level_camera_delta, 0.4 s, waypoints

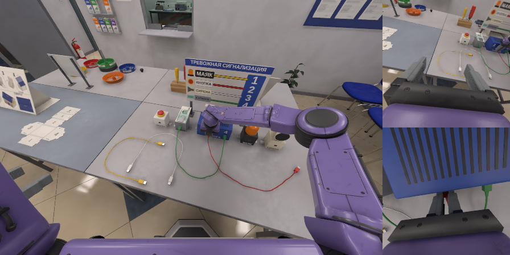R 104 587 462, 6 97 24, 97 0 -25, 15. L -471 377 139, 18 43 89, 98 1 -20, 94. Base. Head 0 49. Camera 1457, 0 75 66, 100 0 0

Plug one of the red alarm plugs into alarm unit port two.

R500501499499501500517 L500500499 B500500500 E504498
